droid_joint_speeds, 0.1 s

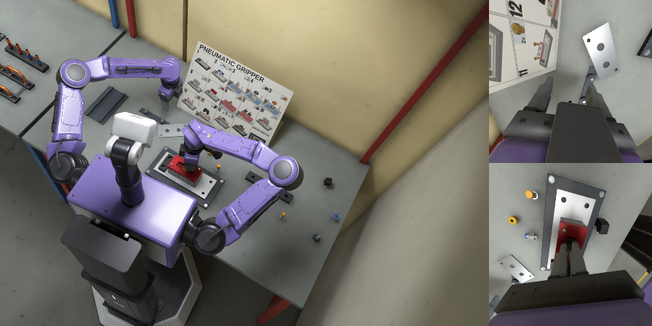R joints 123 31 68 126 93 85 132, 324 -49 118, -10 1 -100, -95 -31 9, 9. L joints 116 29 54 86 -40 -85 -26, 560 159 83, 0 0 -100, -99 10 0, 66. Torso joints 691. Base. Camera -320 -342 1547, 46 8 -88, 40 -91 13

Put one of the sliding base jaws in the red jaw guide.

[0.15, -0.08, 0.00, 0.27, -0.30, -0.13, 0.46, 1.00, 0.00, 0.00, 0.00, -0.01, 0.00, 0.00, 0.00, 0.30, 0.000, 0.000, 0.000, 0.00]
